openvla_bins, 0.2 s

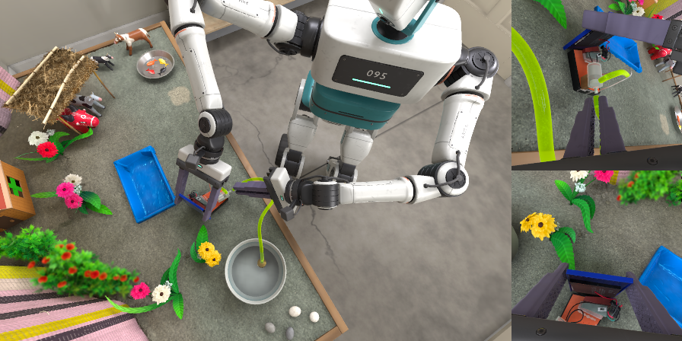R -174 101 715, -32 80 50, -87 -46 19, 83. L -48 53 764, -83 -1 56, -36 -76 -55, 8. Camera 782, 1 -38 -93

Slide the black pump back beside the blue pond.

128 128 128 128 128 128 119 128 128 128 128 128 128 1
